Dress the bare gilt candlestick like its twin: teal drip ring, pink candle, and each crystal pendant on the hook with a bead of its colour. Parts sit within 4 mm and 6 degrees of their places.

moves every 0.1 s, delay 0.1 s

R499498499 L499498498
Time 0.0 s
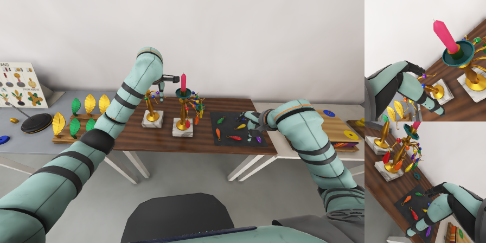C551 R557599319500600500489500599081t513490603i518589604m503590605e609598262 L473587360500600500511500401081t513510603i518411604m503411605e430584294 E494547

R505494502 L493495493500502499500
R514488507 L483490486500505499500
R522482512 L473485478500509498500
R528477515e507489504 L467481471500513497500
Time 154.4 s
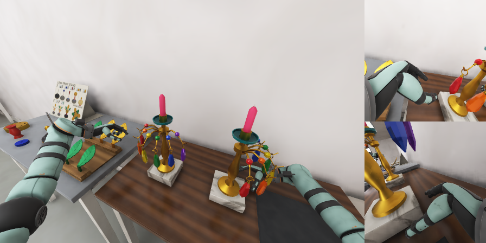C529 R568625339419548466461500592081t513489603i518587605m503589605e608599260 L428584362586549486484500401023t513485604i513436606m506463562e408580277 E495514

R487503492
R488502493500500501500
R491501494
R493500495
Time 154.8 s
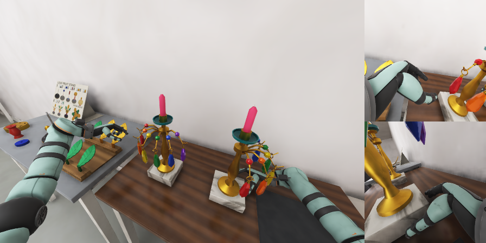C529 R562626336419548466461500592081t513489603i518587605m503589605e608601257 L428584362586549486484500401023t513485604i513436606m506463562e408580277 E495514

R494499496
R495498497
R495497497
R495497497
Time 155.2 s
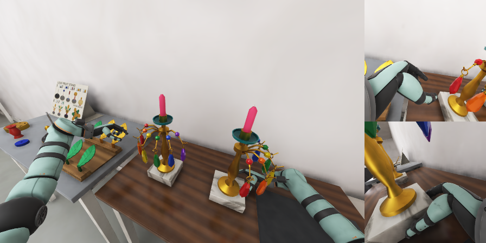C529 R560627335419548466461500592081t513489603i518587605m503589605e608602255 L428584362586549486484500401023t513485604i513436606m506463562e408580277 E495514

R495497497
R495496497i501502499
R494496497
R493496496
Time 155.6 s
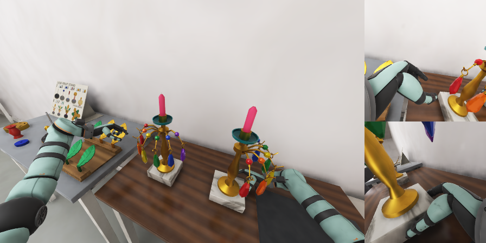C529 R559626334419548466462500592081t512489603i516589604m503589605e608602254 L428584362586549486484500401023t513485604i513436606m506463562e407580277 E495514

R492496495
R490497495i503501500
R489497495t504503501
R488498494i504498501
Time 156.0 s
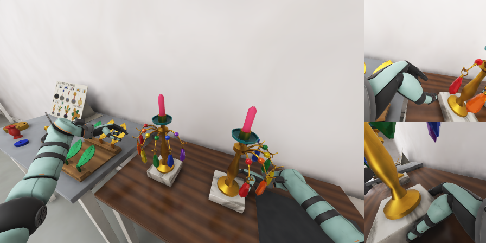C529 R557625333419548467462500593081t509486602i515592603m503590605e608603253 L428584362586549486484500401023t513485604i513436606m506463562e407580277 E495514

R488498494t506506503i504496502
R487498494t508508504i504494503
R485498493t509510504i505492503m501497501
R484498492501499500500t511512505i505491504m502497502
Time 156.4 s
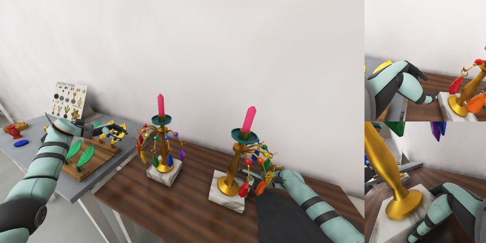C529 R555625333419548467462501593081t507483600i515595601m502592604e608603253 L428584362586549486484500401023t513485604i513436606m506463562e406580277 E495514

R482498492t512513505i505489504m502496502
R482498492t513515506i506487505m503495502
R481498492t515517506i506486505m503494502
R480498491t516519507i506484506m503493502
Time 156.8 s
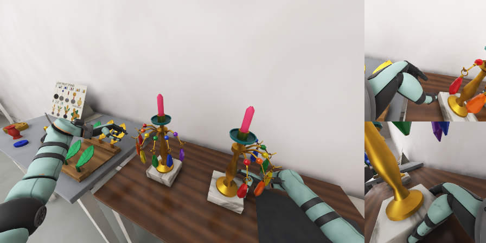C529 R553625332419548467463500593081t507482600i515596601m502593604e608603252 L427584362586549486484500401023t513485604i513436606m506463562e406580276 E495514

R479498490t517521507i506483506m503493502
R479497490t518522507i506482506m503492502
R478497490t520524507i507481506m504491502
R478497490t521526507i507480506
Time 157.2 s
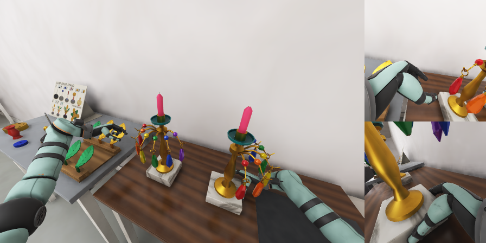C529 R550625331419549467462501593081t507482599i516595602m502592605e607603251 L427584362586549486484500401023t513485604i513436606m506463562e405580276 E495514

R478497490500500501500t522528508i507479507m504491502
R478497490t523529507i506478506
R479497490t523529507i506477506m502491501
R480496490t524529507i505477506m502491501
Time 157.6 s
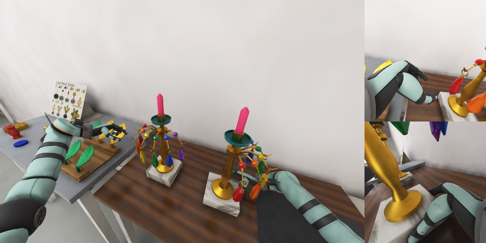C529 R547625329419548467463501593081t508481599i518592603m505590606e607604250 L427584362586549486484500401023t513485604i513436606m506463562e406580276 E495514

R481496490m501492501
R482495490t524529507i504477506
R481495490t524530507i504476506
R481495490t525530507m500492501
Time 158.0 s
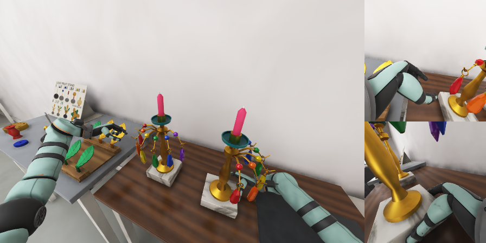C529 R545625328419548467463501593081t509480599i518592603m505589606e607604249 L427584362586549486484500401023t513485604i513436606m506463562e406580276 E495514

R481495490i504475506m500493501
R481495491t525531507
R481495491t526532506
R481495491i503474505
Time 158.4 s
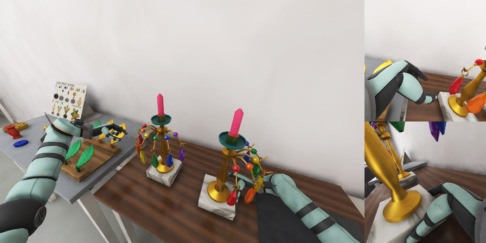C529 R542625327419548467463500593081t510480599i518591603m504589606e607605249 L427584362586549486484500401023t513485604i513436606m506463562e406580276 E495514

R481494491500500500500t526533506m500494500
R481494491t526534506i503474505
R482494492t526535506i503474505m500495500
R482494492t526536506i503473505
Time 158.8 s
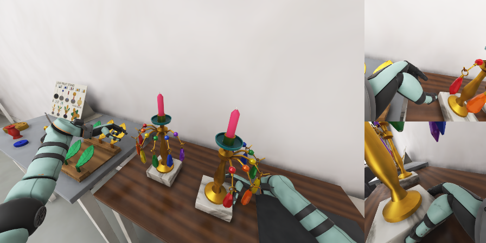C529 R540625326419548468463499593081t511480599i518591604m504588605e607606248 L427584362586549486484500401023t513485604i513436606m506463562e406580276 E495514

R482494492m500496501
R482494492t527536506m500497501
R482494492
R482494492i503472505
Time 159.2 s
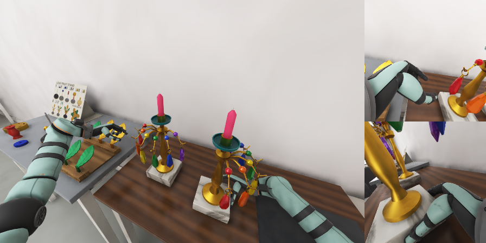C529 R538625325419548468463499593081t511480599i518591604m504588606e606606248 L427584362586549486484500401023t513485604i513436606m506463562e406580276 E495514

R482493493m500497500
R482493493m500498500
R482493493i503471505
R482493493
